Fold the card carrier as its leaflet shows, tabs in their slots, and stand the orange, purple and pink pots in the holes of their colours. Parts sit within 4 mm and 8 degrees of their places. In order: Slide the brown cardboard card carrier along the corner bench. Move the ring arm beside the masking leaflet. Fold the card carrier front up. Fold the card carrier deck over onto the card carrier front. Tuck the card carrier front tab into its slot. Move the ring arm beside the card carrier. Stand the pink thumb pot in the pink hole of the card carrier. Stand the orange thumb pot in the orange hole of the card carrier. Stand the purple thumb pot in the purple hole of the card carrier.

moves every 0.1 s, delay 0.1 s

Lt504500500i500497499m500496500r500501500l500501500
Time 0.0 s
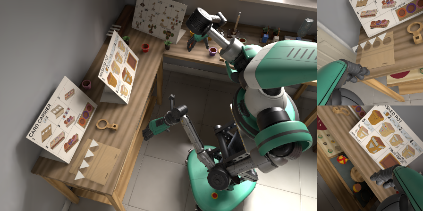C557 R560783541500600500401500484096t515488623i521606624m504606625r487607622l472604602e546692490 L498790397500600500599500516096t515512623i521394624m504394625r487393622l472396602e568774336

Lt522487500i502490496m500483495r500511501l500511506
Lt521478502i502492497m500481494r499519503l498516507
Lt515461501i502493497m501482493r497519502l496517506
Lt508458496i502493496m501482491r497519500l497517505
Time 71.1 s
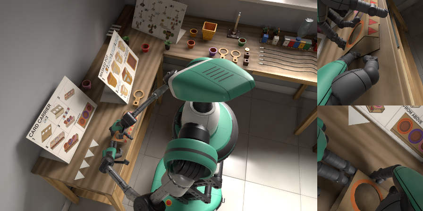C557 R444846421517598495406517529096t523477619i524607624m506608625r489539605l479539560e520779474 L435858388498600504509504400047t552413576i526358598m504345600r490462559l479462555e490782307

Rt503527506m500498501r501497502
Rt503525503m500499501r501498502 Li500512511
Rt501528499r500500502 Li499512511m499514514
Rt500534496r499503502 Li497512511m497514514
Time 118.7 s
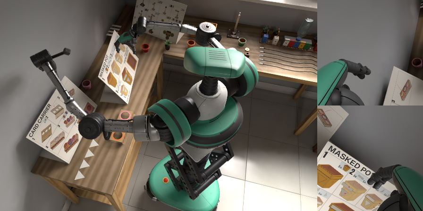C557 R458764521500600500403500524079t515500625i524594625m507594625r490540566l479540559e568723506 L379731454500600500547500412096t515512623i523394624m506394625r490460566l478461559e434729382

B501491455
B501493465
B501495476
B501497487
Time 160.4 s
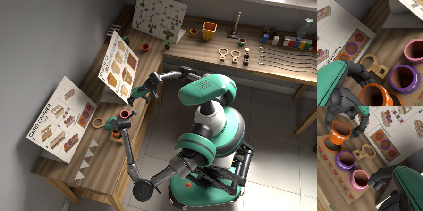C557 R470819462500600500402500481076t515501624i524592625m506592625r490540566l479539560e541818520 L438828421500600500576500435052t515488624i524422625m507421625r490457556l478458551e484807329

L501508500
L501517499
L501522499
L500521500
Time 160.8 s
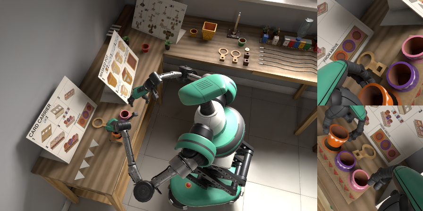C557 R470819462500600500402500481076t515501624i524592625m506592625r490540566l479539560e541818520 L438833421500600500576500435052t515488624i524422625m507421625r490457556l478458551e485808328

L500518500
L500514500
L501511500
L501509500
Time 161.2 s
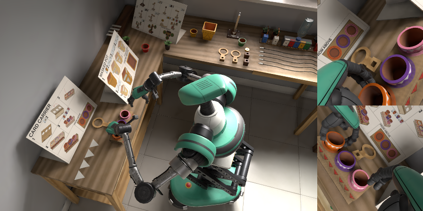C557 R470819462500600500402500481076t515501624i524592625m506592625r490540566l479539560e541818520 L438841421500600500576500435052t515488624i524422625m507421625r490457556l478458551e486810327

L500505500
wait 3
Lt501492499i499504499m500504499
L501500500t499500500i500501500m500501500
Lt500501500i500499500m500499500
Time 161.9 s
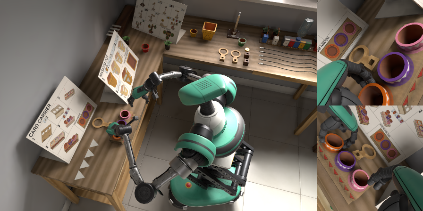C557 R470819462500600500402500481076t515501624i524592625m506592625r490540566l479539560e541818520 L438842421500600500576500435053t515490624i524422625m507421625r490457556l478458551e486811327

Lt500501500i500498500m500498500
Lt500501500i500497500m500497500
Lt500502500i500497500m500497500
Lt500507500i500491500m500492500r500500503l501502502
Lt500508500i500489500m500490500r500501504l500501503
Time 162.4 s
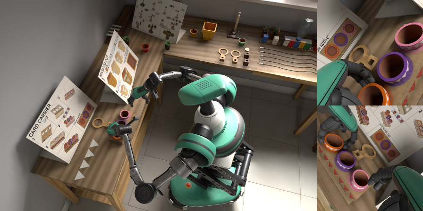C557 R470819462500600500402500481076t515501624i524592625m506592625r490540566l479539560e541818520 L438842421500600500576500435062t515493624i524417625m507415626r490457557l478458552e486811327

Lr500502507l501502505
Lt500502500l500501504
Lr500499503
Lr500500502l500500502
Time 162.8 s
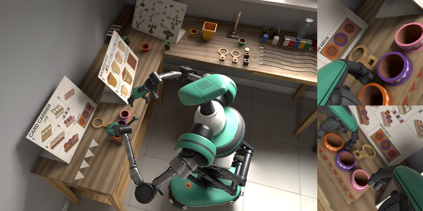C557 R470819462500600500402500481076t515501624i524592625m506592625r490540566l479539560e541818520 L438842421500600500576500435076t515499624i524408625m507408625r490459563l478460557e486811327

L500496500r500500502
L500490500l501500502
L500481500
L500472500r500501501
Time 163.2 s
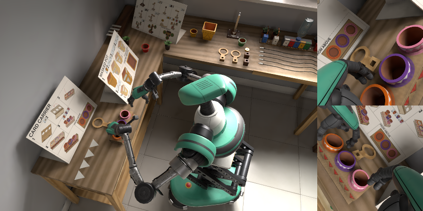C557 R470819462500600500402500481076t515501624i524592625m506592625r490540566l479539560e541818520 L438836421500600500576500435076t515499624i524408625m507408625r490459565l479460559e486810328

L503466497l500501501e495487501
L507464493500501500500
L512466487500503500500
L516470481500504500500
